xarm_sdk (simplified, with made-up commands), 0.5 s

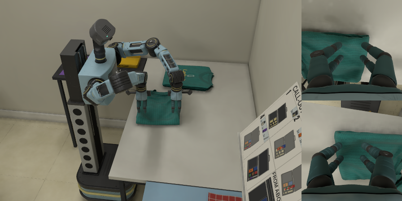R 299 -81 89, 0 1 -100, -11 99 1, 43, tips 19 -30 131, 19 29 131, -19 29 131, -19 -29 131. L 498 -59 89, 0 0 -100, 11 -99 0, 43, tips 19 30 131, 19 -30 131, -19 -29 131, -19 30 131. Base. Camera 587 -1518 1270, -13 78 -61, 99 14 -3
right.set_servo_cartesian([298.9, -81.2, 89.3, 179.5, 0.0, -173.6])
right.set_gripper_position(327)
right.move_thumb(18.6, -29.6, 131.4)
right.move_index(18.6, 29.5, 131.2)
right.move_middle(-18.6, 29.4, 131.3)
right.move_ring(-18.6, -29.5, 131.1)
left.set_servo_cartesian([498.4, -58.9, 89.3, -179.9, 0.2, 6.4])
left.set_gripper_position(330)
left.move_thumb(18.7, 29.6, 131.3)
left.move_index(18.6, -30.0, 131.0)
left.move_middle(-18.6, -29.5, 131.2)
left.move_ring(-18.6, 29.6, 131.3)
base.move(0.0, 0.0, 0.0)

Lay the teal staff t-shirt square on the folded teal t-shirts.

right.set_servo_cartesian([296.0, -89.0, 85.1, 179.7, -0.2, -173.1])
right.set_gripper_position(330)
right.move_middle(-18.6, 29.6, 131.3)
right.move_ring(-18.6, -29.6, 131.1)
left.set_servo_cartesian([495.6, -66.2, 85.3, -180.1, 0.1, 6.4])
left.move_thumb(18.7, 29.8, 131.3)
left.move_index(18.6, -30.2, 131.1)
left.move_middle(-18.6, -29.6, 131.2)
left.move_ring(-18.6, 29.9, 131.3)
base.move(-0.2, 0.2, 0.0)
